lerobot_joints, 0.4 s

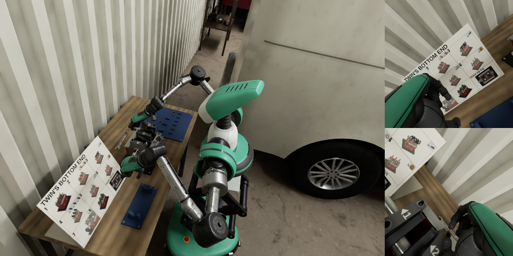R joints 127 36 -114 111 76 -57 64, 515 -38 185, 0 -2 -100, 95 31 -1, 8, tips 17 31 106, 18 64 108, 6 43 73, -10 40 65, -21 39 58. L joints 102 101 -64 134 90 -81 33, 380 339 282, 0 1 -100, -100 1 0, 22, tips 15 -21 124, 15 -73 125, 6 -43 74, -10 -40 66, -21 -39 60. Torso joints 229. Base. Camera 96 935 1112, 9 -77 -63, -96 -23 14
{"right_j1.pos": 126.7, "right_j2.pos": 35.7, "right_j3.pos": -113.6, "right_j4.pos": 111.5, "right_j5.pos": 75.9, "right_j6.pos": -57.1, "right_j7.pos": 63.8, "right_grip.pos": 8, "right_thumb_x.pos": 17.4, "right_thumb_y.pos": 30.6, "right_thumb_z.pos": 106.5, "right_index_x.pos": 18.1, "right_index_y.pos": 63.6, "right_index_z.pos": 108.0, "right_middle_x.pos": 6.3, "right_middle_y.pos": 43.2, "right_middle_z.pos": 73.2, "right_ring_x.pos": -10.2, "right_ring_y.pos": 40.1, "right_ring_z.pos": 64.8, "right_little_x.pos": -21.4, "right_little_y.pos": 38.9, "right_little_z.pos": 58.4, "left_j1.pos": 101.9, "left_j2.pos": 101.2, "left_j3.pos": -63.9, "left_j4.pos": 134.1, "left_j5.pos": 90.1, "left_j6.pos": -81.2, "left_j7.pos": 33.5, "left_grip.pos": 23, "left_thumb_x.pos": 15.4, "left_thumb_y.pos": -20.7, "left_thumb_z.pos": 123.8, "left_index_x.pos": 15.3, "left_index_y.pos": -72.5, "left_index_z.pos": 125.2, "left_middle_x.pos": 6.2, "left_middle_y.pos": -43.4, "left_middle_z.pos": 74.1, "left_ring_x.pos": -10.0, "left_ring_y.pos": -39.8, "left_ring_z.pos": 66.0, "left_little_x.pos": -21.3, "left_little_y.pos": -38.8, "left_little_z.pos": 59.8, "t1.pos": 229.4, "forward.pos": 0.0, "left.pos": 0.0, "turn_left.pos": 0.0}

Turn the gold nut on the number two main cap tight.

{"right_j1.pos": 116.3, "right_j2.pos": 41.6, "right_j3.pos": -104.7, "right_j4.pos": 101.9, "right_j5.pos": 103.4, "right_j6.pos": -48.6, "right_j7.pos": -1.5, "right_grip.pos": 8, "right_thumb_x.pos": 17.3, "right_thumb_y.pos": 30.3, "right_thumb_z.pos": 105.9, "right_index_x.pos": 18.1, "right_index_y.pos": 63.6, "right_index_z.pos": 107.9, "right_middle_x.pos": 6.3, "right_middle_y.pos": 43.2, "right_middle_z.pos": 74.2, "right_ring_x.pos": -10.3, "right_ring_y.pos": 40.7, "right_ring_z.pos": 66.2, "right_little_x.pos": -20.9, "right_little_y.pos": 39.5, "right_little_z.pos": 59.5, "left_j1.pos": 101.9, "left_j2.pos": 101.2, "left_j3.pos": -63.8, "left_j4.pos": 134.0, "left_j5.pos": 90.1, "left_j6.pos": -81.2, "left_j7.pos": 33.5, "left_grip.pos": 23, "left_thumb_x.pos": 15.5, "left_thumb_y.pos": -20.7, "left_thumb_z.pos": 123.8, "left_index_x.pos": 15.2, "left_index_y.pos": -72.9, "left_index_z.pos": 125.1, "left_middle_x.pos": 6.0, "left_middle_y.pos": -43.6, "left_middle_z.pos": 73.4, "left_ring_x.pos": -10.0, "left_ring_y.pos": -39.7, "left_ring_z.pos": 66.0, "left_little_x.pos": -21.0, "left_little_y.pos": -38.8, "left_little_z.pos": 59.9, "t1.pos": 229.3, "forward.pos": -0.1, "left.pos": 0.1, "turn_left.pos": 0.0}
